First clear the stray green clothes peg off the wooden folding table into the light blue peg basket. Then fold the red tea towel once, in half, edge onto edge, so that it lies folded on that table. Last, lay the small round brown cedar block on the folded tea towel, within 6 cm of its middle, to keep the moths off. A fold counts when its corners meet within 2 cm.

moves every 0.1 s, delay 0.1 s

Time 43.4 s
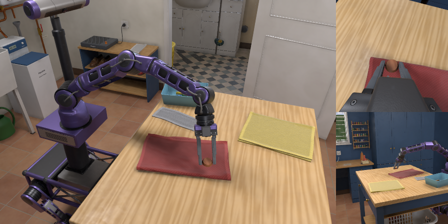C534 R533677430507584447400508501039e457604518

R467499536488492503500
R469503532489493503500
R474509529491495503500
R481519522494497502500
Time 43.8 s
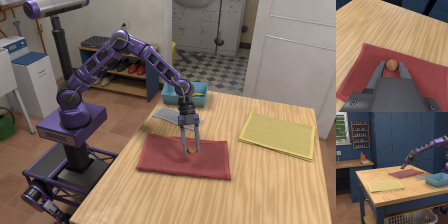C534 R521676443511575435401504488039e450597536

R488527513
R494526506
R498519503
R499510501
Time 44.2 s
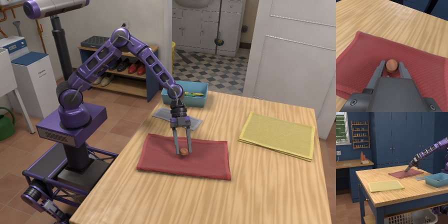C534 R515686450512572431401502485039e449599546

hold
hold
hold
R500500499500500500520
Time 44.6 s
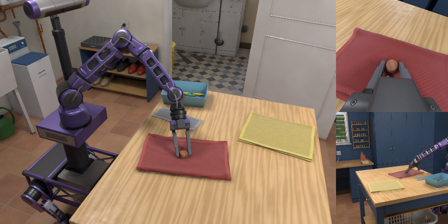C534 R515688450512572432401502485039e450600546

R500498500
R499489505
R498479510500500501503
R498469514502500501500
